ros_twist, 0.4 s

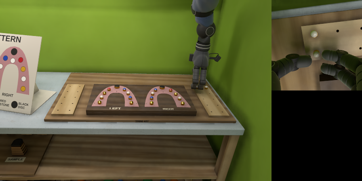R 967 -364 36, 0 0 -100, -97 -25 0, 18, tips 0 -21 159, 15 19 160, -15 19 160. Base. Camera 10 -442 484, 82 33 -47, 39 -92 4

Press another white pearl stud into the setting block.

twist: {linear: {x: 0.000, y: 0.001, z: -0.015}, angular: {x: 0.00, y: 0.00, z: 0.00}}
gripper: {position: 0.007}
thumb: {thumb_x: 0.000, thumb_y: 0.006, thumb_z: 0.000}
index: {index_x: 0.000, index_y: -0.010, index_z: 0.000}
middle: {middle_x: 0.000, middle_y: -0.011, middle_z: 0.000}
cmd_vel: {linear: {x: 0.000, y: 0.000}, angular: {z: 0.000}}
